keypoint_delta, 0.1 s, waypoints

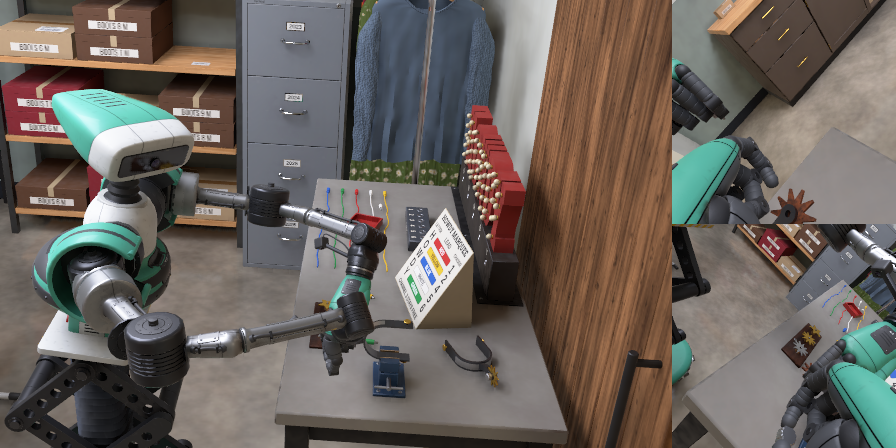R 31 886 1251, -1 100 7, -19 -7 98, 4, tips 18 33 106, 18 59 108, 7 45 64, -11 42 57, -22 41 52. L 51 923 1406, -2 100 -3, 35 4 93, 30, tips 16 -16 107, 16 -78 107, 6 -44 75, -10 -40 66, -22 -39 60. Base. Camera 1033, 2 42 91, 100 -5 0

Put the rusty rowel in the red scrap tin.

R500500501499500504501501495t500502499i501495498m500500499r501500499l502498501 L500508500502500504501499495t500501500i499500500m500500499r500500499l501500500 B500499500
